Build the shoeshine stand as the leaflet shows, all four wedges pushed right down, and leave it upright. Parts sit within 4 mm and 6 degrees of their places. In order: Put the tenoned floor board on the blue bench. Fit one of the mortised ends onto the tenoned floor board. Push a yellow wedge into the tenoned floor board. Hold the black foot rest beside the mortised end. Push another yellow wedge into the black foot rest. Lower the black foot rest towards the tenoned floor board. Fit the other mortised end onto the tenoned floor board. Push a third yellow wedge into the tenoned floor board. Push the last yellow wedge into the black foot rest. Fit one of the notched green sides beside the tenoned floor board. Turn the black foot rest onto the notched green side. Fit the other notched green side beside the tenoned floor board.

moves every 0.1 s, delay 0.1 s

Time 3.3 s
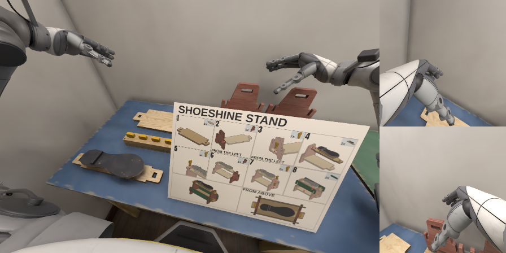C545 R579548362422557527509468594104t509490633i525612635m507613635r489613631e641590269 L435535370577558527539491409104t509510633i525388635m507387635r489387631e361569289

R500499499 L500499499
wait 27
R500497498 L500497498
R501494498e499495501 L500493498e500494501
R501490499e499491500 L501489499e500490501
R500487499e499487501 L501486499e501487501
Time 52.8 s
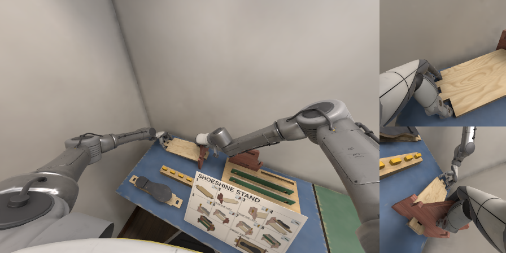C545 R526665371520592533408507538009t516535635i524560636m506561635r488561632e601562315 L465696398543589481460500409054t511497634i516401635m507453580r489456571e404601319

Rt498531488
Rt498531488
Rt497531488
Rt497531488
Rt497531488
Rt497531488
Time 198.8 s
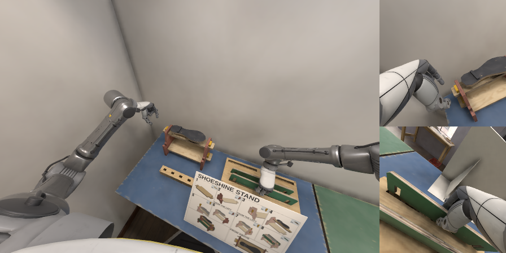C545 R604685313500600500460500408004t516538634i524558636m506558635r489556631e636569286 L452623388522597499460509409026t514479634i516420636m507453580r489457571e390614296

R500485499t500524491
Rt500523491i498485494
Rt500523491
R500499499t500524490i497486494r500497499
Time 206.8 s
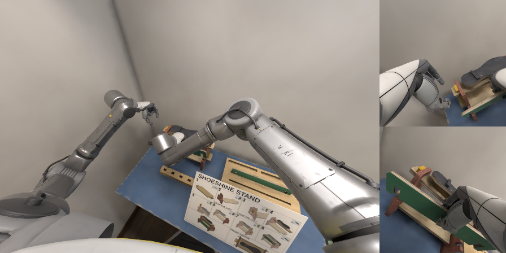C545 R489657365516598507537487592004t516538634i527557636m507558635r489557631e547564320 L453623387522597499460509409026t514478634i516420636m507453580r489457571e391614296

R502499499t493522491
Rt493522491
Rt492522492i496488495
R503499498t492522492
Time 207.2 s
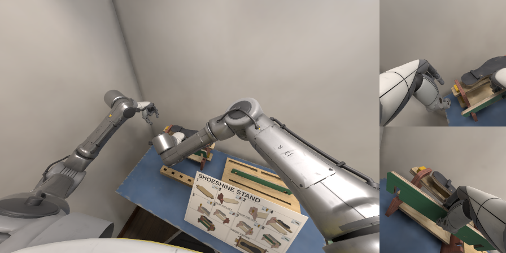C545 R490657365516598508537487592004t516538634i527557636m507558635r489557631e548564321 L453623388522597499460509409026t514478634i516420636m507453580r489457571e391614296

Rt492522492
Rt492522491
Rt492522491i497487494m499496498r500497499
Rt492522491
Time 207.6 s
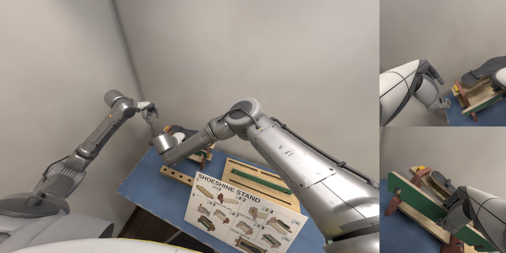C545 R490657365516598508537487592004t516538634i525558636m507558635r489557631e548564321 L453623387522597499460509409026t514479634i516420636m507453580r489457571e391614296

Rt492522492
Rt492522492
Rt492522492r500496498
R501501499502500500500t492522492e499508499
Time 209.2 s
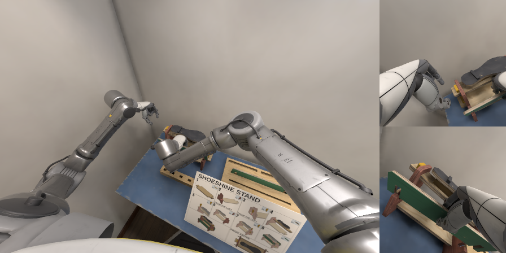C545 R492661365516598513536482591004t516538634i525558636m506558635r489557632e552574319 L453623388522597499460509409026t514478634i516420636m507453580r489457571e391614296

R501507499502500504500t492522492
R502508499502500504500t492522492
R503508498502500504500t492522491
R502507498502500504500t493522491
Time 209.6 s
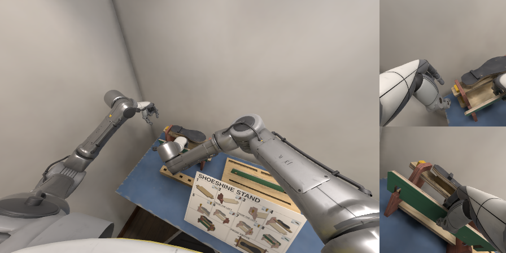C545 R492665365511598515537482591004t516538634i525557636m506558635r489557632e554577318 L453623388522597499460509409026t514478634i516420636m507453580r489457571e391614296

R501507498t492522491
R501507498501500502500t492522492
R501507498501500502500t493522492
R502503498t493522492
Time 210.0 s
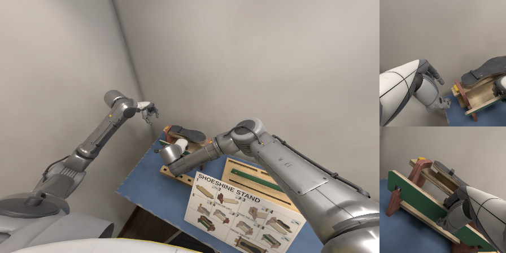C545 R492669365507598517538481591004t516538634i525557636m506558635r489557632e555580317 L453623388522597499460509409026t514479634i516420636m507453580r489457571e391614296

Rt493522491
Rt493522491
Rt493522491
Rt493522492
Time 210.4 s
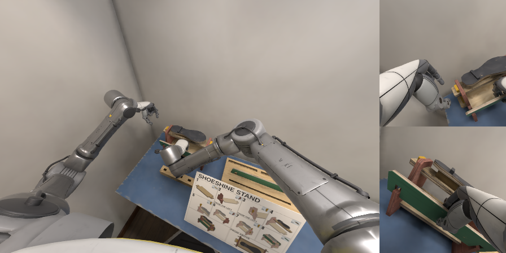C545 R492669364507598517538481591004t516538634i525557636m506558635r489557631e556581317 L453623388522597499460509409026t514478634i516420636m507453580r489457571e391614296

Rt493522492
R500498499t493522492
Rt493522492
Rt493522492
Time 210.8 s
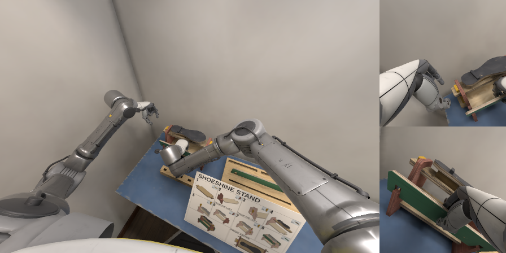C545 R492669365507598517538481591004t516538634i525557636m506558635r489557631e556581317 L453623388522597499460509409026t514479634i516420636m507453580r489457571e391614296

Rt493522491
R500499498t493522491
Rt493522491
Rt493522492
Rt493522492
Rt493522492
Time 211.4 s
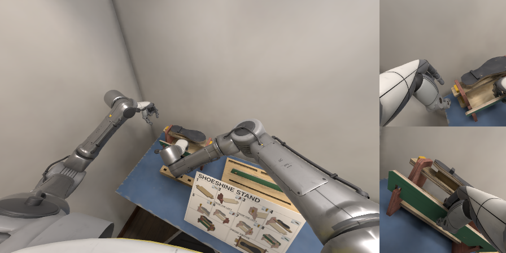C545 R492669364507598517538481591004t516538634i525558636m506558635r489557631e556581317 L453623388522597499460509409026t514478634i516420636m507453580r489457571e391614296

Rt493522492
Rt493522492
Rt493522491
Rt493522491
Rt493522491
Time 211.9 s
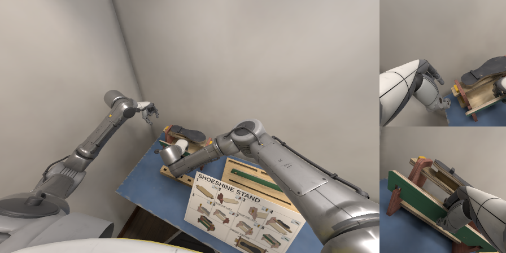C545 R492669364507598517538481591004t516538634i525558636m506558635r489557631e556581317 L453623388522597499460509409026t514479634i516420636m507453580r489457571e391614296

Rt493522492
Rt493522492
Rt493522492r500496498
Rt493522492
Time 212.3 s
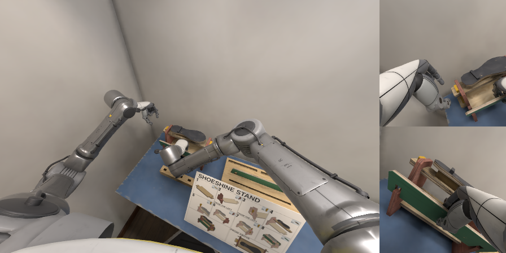C545 R492669364507598517538481591004t516538634i525557636m506558635r489557631e556581317 L453623388522597499460509409026t514478634i516420636m507453580r489457571e391614296

Rt493522492
Rt493522492
Rt493522491
Rt493522491
Rt493522492
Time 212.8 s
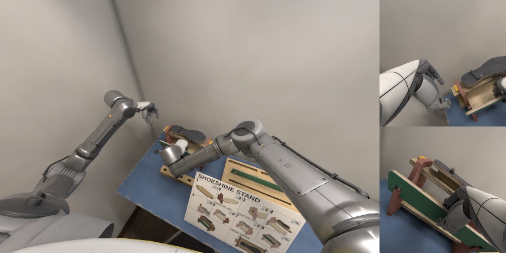C545 R492669364507598517538481591004t516538634i525557636m506558635r489557631e556581317 L453623388522597499460509409026t514478634i516420636m507453580r489457571e391614296

Rt493522492
Rt493522492
Rt493522492r499497499
R501500499t493522492
R501503500499500498500t493522492
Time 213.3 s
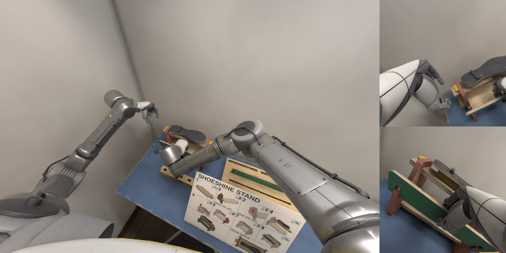C545 R492669364507598517538481591004t516537634i525557636m506558635r489557631e556581317 L453623388522597499460509409026t514479634i516420636m507453580r489457571e391614296

R501506501497500498500t493522491
R501507501494500501500t493522491r501496498e498500500
R502505501t493522491e501502500
R503503502502500500500t493522492e499508497
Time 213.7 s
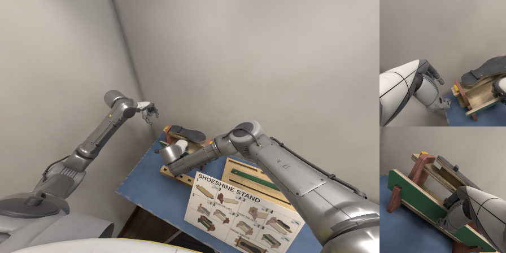C545 R492672365508599512538486591004t516538634i525558636m506558635r488557631e555582317 L453623388522597499460509409026t514479634i516420636m507453580r489457571e391614296

R502502502505500498500t493522492e497512495
R502501502t493522492m501496499r500497499
R503501502t493522492e501509497
R503502504500500501500t493523492m500497499
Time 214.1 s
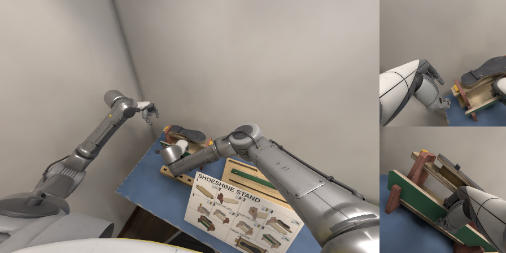C545 R493673367509598516537482591004t516537634i525557636m507558635r489557631e555586316 L453623388522597499460509409026t514479634i516420636m507453580r489457571e391614296

R504502504499500501500t493523492
R503501503t493523491r500496498
R501500500t493522491
R501501498499500501500t493523491r500497499
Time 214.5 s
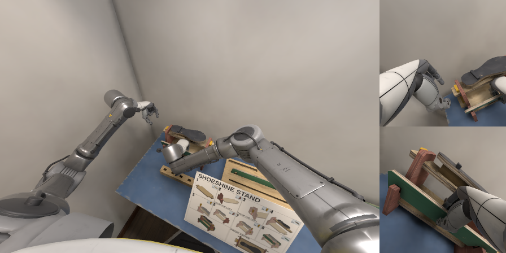C545 R494674368508599514538484591004t516537634i525557635m506557635r489556631e556586315 L453623388522597499460509409026t514478634i516420636m507453580r489457571e391614296

R500501497498500501500t493523491m500497498
R499501496498500501500t493523491
R500501496497500501500t493523491
R501502498496500502500t493522491r500496498
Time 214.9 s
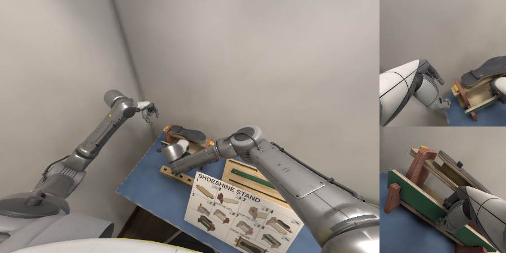C545 R493675367507599512538486592004t516538634i525558636m506558635r489557632e556587315 L453623388522597499460509409026t514478634i516420636m507453580r489457571e391614296

R501504500496500502500t492522492m500496498
R501505500495500503500t492522492
R501506499495500503500t492522491
R501506499496500502500t492522491
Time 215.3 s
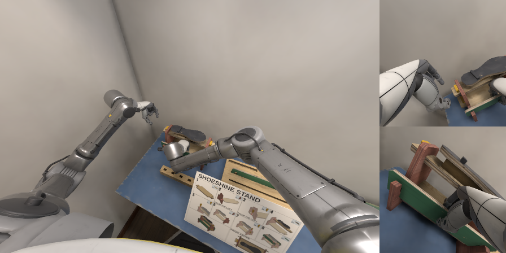C545 R493677367504600506538493592004t516538634i525558636m507558635r489557631e557587315 L453623388522597499460509409026t514478634i516420636m507453580r489457571e391614296

R501506499t492522491
R501507499t492522492
R501505499t492522492
R501501499t492522492
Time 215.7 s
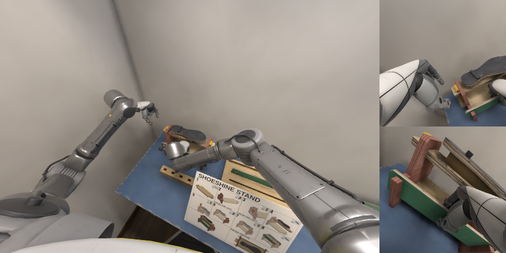C545 R493681367503600502538497592004t517538634i525558636m507558635r489557631e557589314 L453623388522597499460509409026t514479634i516420636m507453580r489457571e391614296

Rt493522492
Rt493522492
Rt493522491
Rt493522491
Rt493522491e496498500
Rt493522492e492489504
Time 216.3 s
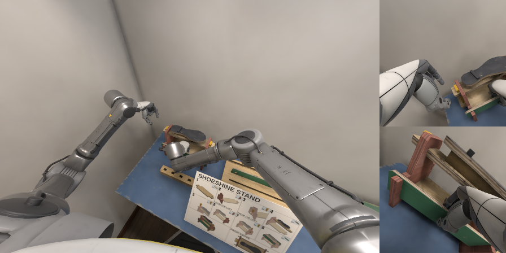C545 R493681367503600502538497592004t517538634i525558636m507558635r489557631e557590314 L453623388522597499460509409026t514479634i516420636m507453580r489457571e391614296

Rt493522492e486478508
Rt493522492e482473509
Rt493522492r500497499e479473507
Rt493522492e482478504
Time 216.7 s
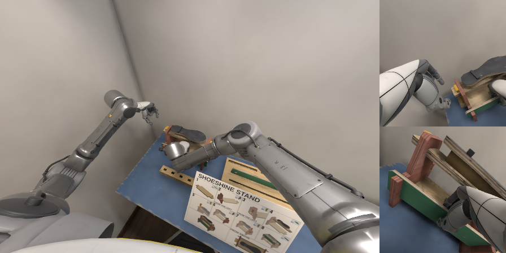C545 R493681367502600503538497592004t516538634i525558636m507558635r489557631e552581317 L453623388522597499460509409026t514478634i516420636m507453580r489457571e391614296

Rt493522492
Rt493522492r500496498
Rt493522492
Rt493522492
Rt493522491r500497499
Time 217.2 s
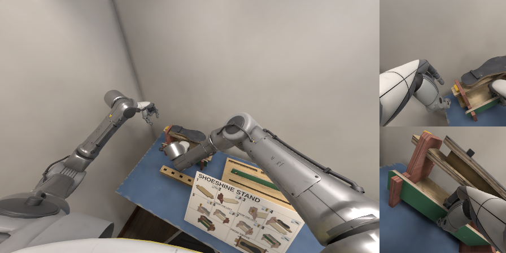C545 R493681367502600502538497592004t516538634i525558636m507558635r489557631e548575318 L453623388522597499460509409026t514479634i516420636m507453580r489457571e391614296

Rt493522491
Rt493522492 Lt499505501i501493501m499500507r500501502
Rt493522492r500496498 Lt497515502i503482502m498492528r500503518
Rt493522492 Lt496524501i505477501m498465549r498482548
Rt493522492 Lt496525498i506479499m500442545r497446556
Rt493522491 Lt498517497i506485498m500449525r498431538
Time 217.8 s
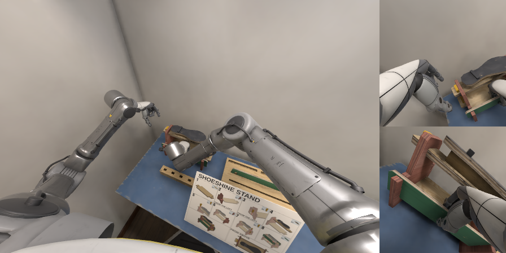C545 R493681367502600502538497592004t516538634i525558636m507558635r488557631e548575318 L453623388522597499460509409053t511493636i519403638m505445611r489459594e391614296

Rt493522491r500497499 Lm502470507r501448512
Rt493522491 Lm501485500r502481499
Rt493522492 Lm501492499r502493499
Rt493522492 Li500498499
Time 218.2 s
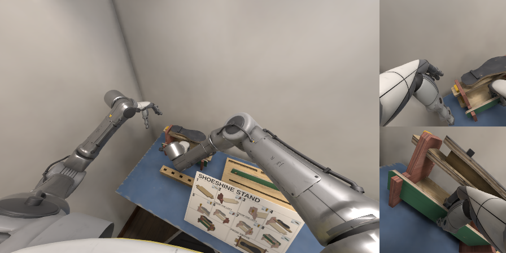C545 R493681367502600502538497592004t517538633i525558636m507558635r488557631e548575318 L453623388522597499460509409103t509510633i525390636m506392637r488390632e391614296

Rt493522492
Rt493522492 Lr500499500
Rt493522491
Rt493522491
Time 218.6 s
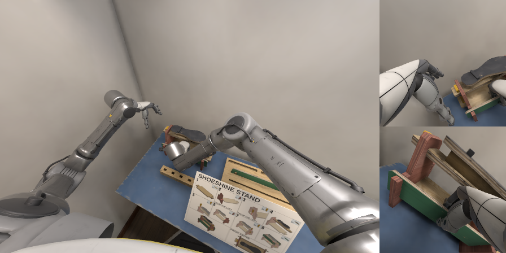C545 R493681367502600502538497592004t517538633i525558636m507558635r489557631e548575318 L453623388522597499460509409104t509510633i525393636m506387635r489387632e391614296

Rt493522491r501496498
Rt493522492i497486494
Rt493521492
Rt493522492r500497499
Rt493522492i497487495
Rt493522492
Rt493522492
Rt493522492
R501501499t495513496i498492497m500498499r500498499 Lt501495501i500498499m500503500r500503500
Rt499502500i500499500m500499500r500499500 Lt501492501i500501499m500506500r500506500
Rt500499500i500501500m500501500r500501500 Lt502490500i500504499m500509500r500509500
Lt501496500i500504498m500505500r500510500
Rt500500499i500501499m500501499r500501500 Lt501497500m500505500r500504500
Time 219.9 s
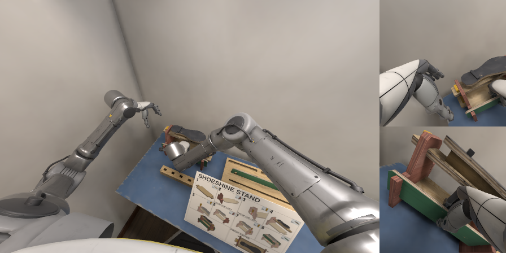C545 R493681367503600502538497592006t516536634i527559636m507558635r489558632e548576318 L453623388522597499460509409091t510502634i524396637m506393635r489393631e391614296

Rt500500499m500502500r500502500 Lt500498500i500499499m500505500r500503500
Rt500497499i500504500m500504500r500505500 Lt500499500i501500500m500501500
Rt499493500i499510500m500509501r500511500 Lt500495500i500504500m500501500
Rt498490501i499513500m500512501r500512500 Lt500499500i500501500m500501500
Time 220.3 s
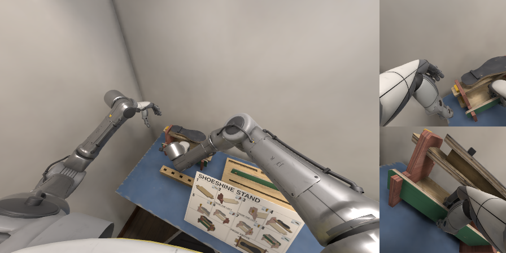C545 R493682367502600502538497592012t516534633i527562636m507562635r489562631e548576318 L453623388522597499460509409084t511499634i525399635m506398635r489399631e391614296

Rt499493501m500510501r500509500 Lt500498500i500501500
Rt500497500r500506500 Lt500501500i500499500m500502500
Rt500501500i499502500
hold
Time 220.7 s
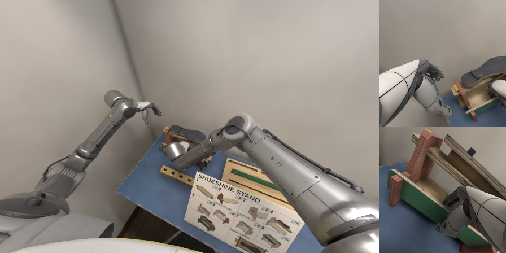C545 R493682367502600502538497592031t515526634i526573635m507573636r489573631e548576318 L453623388522597499460509409081t511497634i525400635m506400635r489399631e391614296

hold
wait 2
R500499498501500500500e502506498
R500499498501500499500e503510497
R501499499501500499500e503510497
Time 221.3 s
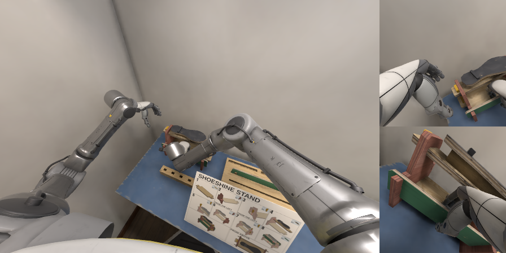C545 R493682367502600502538497592030t515527634i525574635m507573636r489574631e549576318 L453623388522597499460509409081t511497634i525400635m506400635r489399631e391614296

Re501509498
R501499498502500500500e502509498
Re502509498
R501499498501500499500e502510497
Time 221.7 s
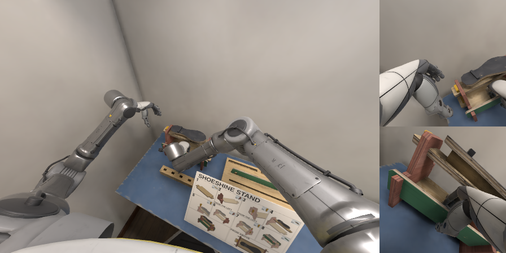C545 R493681367504600504538495592030t515527634i525574635m507573636r489574631e550579317 L453623388522597499460509409081t511497634i525400635m506400635r489399631e391614296

R501499499501500499500e502512496
Re501509497
R501499499501500500500e501509497
R500499499502500499500e501510496
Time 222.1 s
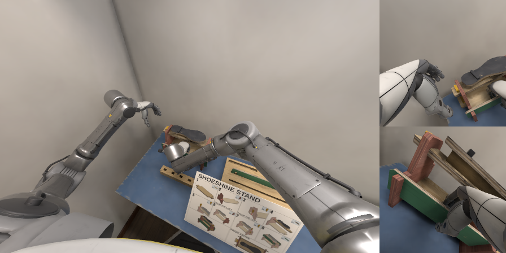C545 R493682367504600505538494592030t515527634i525574635m507573636r489574631e552583316 L453623388522597499460509409081t511497634i525400635m506400635r489399631e391614296

Re501510496
R500499498501500500500
R501499498502500500500e501509496
R501499498502500499500e501512495
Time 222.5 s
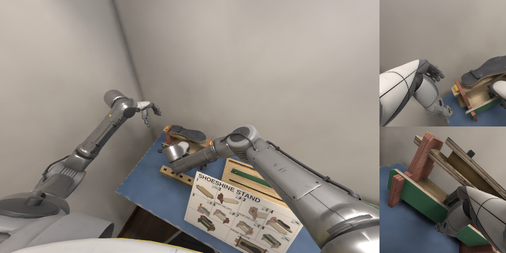C545 R493681367505600507538492592030t515527634i525574635m507573636r489574631e553586315 L453623388522597499460509409081t511497634i525400635m506400635r489399631e391614296

R501499498502500499500e500511495
R500499498503500499500e499511495
R499499498503500498500e497509495
R499497498502500498500e496508496
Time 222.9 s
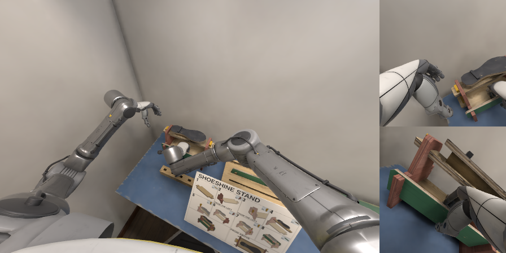C545 R493682367507599510538487592030t515527634i525574635m507573636r489574631e554591313 L453623388522597499460509409081t511497634i525400635m506400635r489399631e391614296

R499494498502500498500e497507496
R498493498502500497500e496506496
R497492498503500497500e494507496
R497492498504500496500e493506496
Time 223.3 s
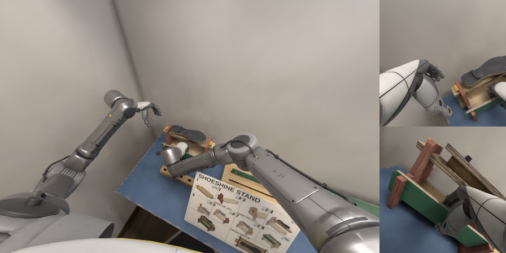C545 R492680367511599513537484591030t515527634i525574635m507573636r489574631e553593312 L453623388522597499460509409081t511497634i525400635m506400635r489399631e391614296

R497492497505500495500e491506495
R496492497507499495500e491508494
R497493497509499495500e492511492
R498493495510499495500e493513491
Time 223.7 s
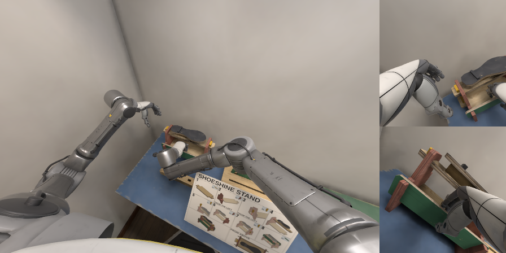C545 R491676367517596520536475590030t515527634i525574635m507573636r489574631e551596310 L453623388522597499460509409081t511497634i525400635m506400635r489399631e391614296

R499492494510499495500
R497487491508500496500
R495478486
R498471481499500499500
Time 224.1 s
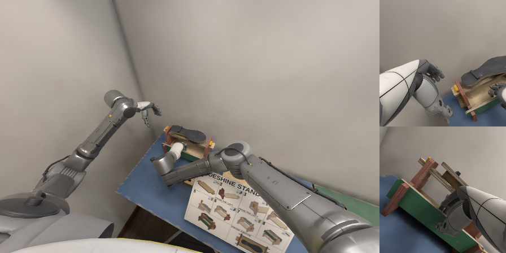C545 R490672365523591533532461586030t515527634i525574635m507573636r489574631e548599308 L453623388522597499460509409081t511497634i525400635m506400635r489399631e391614296

R510468479493501499500
R523469479489501498500e527483513
R535471480487501495500e533481513
R543472481487502494500e537483510
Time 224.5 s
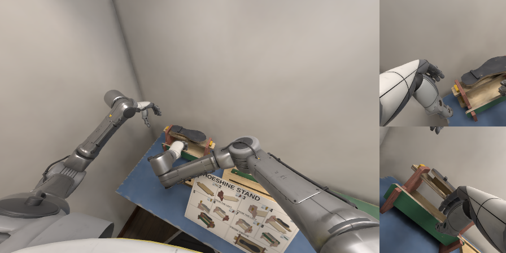C545 R493660356525593526532467589030t515527634i525574635m507573636r489574631e557594312 L453623388523597499460509409081t511497634i525400635m506400635r489399631e392614296

R546475482487502494500e540484507
R547478483488502495500e539473509
R550481484490502497500e540459511
R552484485491502500500e541448510 L504500498
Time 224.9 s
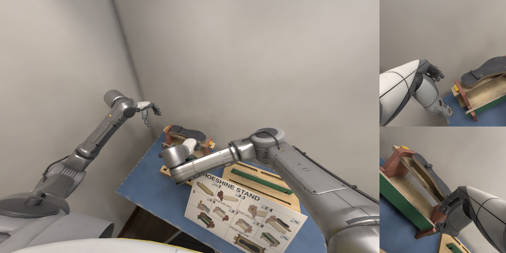C545 R512649348532594509532480593030t515527634i525574635m507573636r489574631e574585316 L453623388522597499460509409081t511497634i525400635m506400635r489399631e391614296

R554488487491502502500e545450504 L513503497500500501500
R556491488492503503500e551465494 L524507496500500502500
R558494489493503504500e557480484 L537511495499500503500
R558497490494503506500e559485477 L545514494499500504500
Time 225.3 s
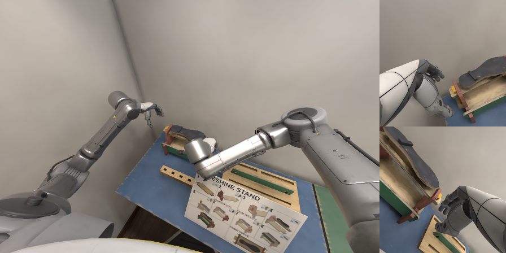C545 R535644343529596498535492593030t515527634i525574635m507573636r489574631e595567317 L458625387521598499460508409081t511497634i525400635m506400635r489399631e394615297

R558500491495503507500e559487471 L548515494499501504500
R557503491496502507500e558490465 L548515494499501504500
R555507491497502508500e554491461 L547515494500500503500
R554511490497502508500e550492458 L547516493500500503500
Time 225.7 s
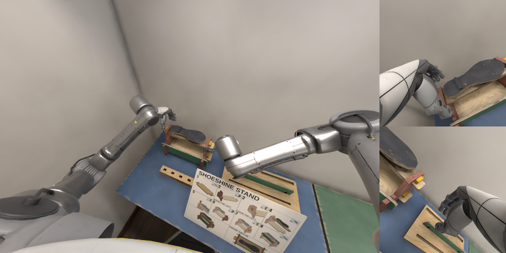C545 R558645339520598490538502592030t515527634i525574635m507573636r489574631e620562304 L477632385516599497459504409081t511497634i525400635m506400635r489399631e406620303

R552515489496502508500e544494457 L546515494499500503500
R550521489496502508500e537497458 L541513495499500503500
R548527489497502508500 L532510495500501503500
R543530488497502507500 L521506496
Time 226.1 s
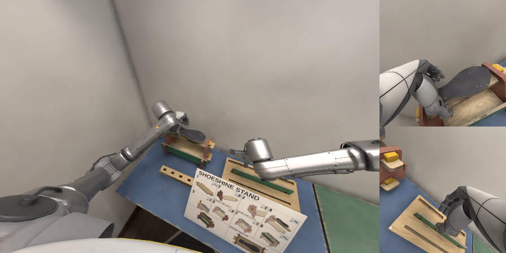C545 R583653334506598483540513591030t515527634i525574635m507573636r489574631e642559281 L498639383510599495459500409081t511497634i525400635m506400635r489399631e423624308

R536532488497501506500 L508503498
R532532489498501506500
R530532490498501506500e509508481
R527530491498501505500
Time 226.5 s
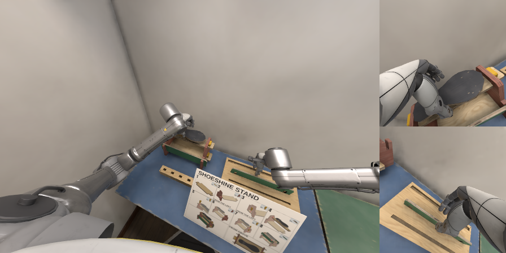C545 R597666330497598479540520589030t515527634i525574635m507573636r489574631e647562271 L502640382509599496458500409081t511497634i525400635m506400635r489399631e424625308

R523525492499501504500 L499499499
R516518494499501503500
R508507496500500502500
hold
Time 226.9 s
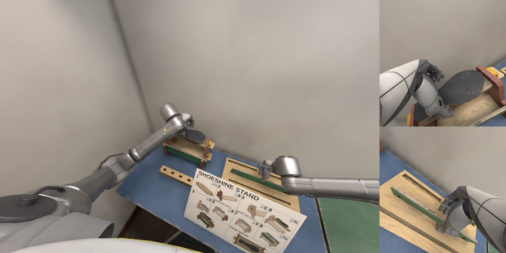C545 R607677326490597476539526588030t515527634i525574635m507573636r489574631e650565266 L502640382509599496458500409081t511497634i525400635m506400635r489399631e424625308

hold
R498499500
hold
hold
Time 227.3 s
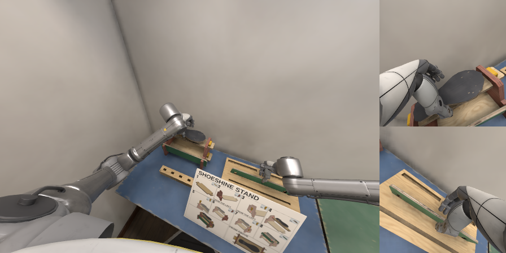C545 R607677326490597476539526589030t515527634i525574635m507573636r489574631e650566265 L502640382509599496458500409081t511497634i525400635m506400635r489399631e424625308

R498500500 L498499500
R497500500 L497499500
hold
hold
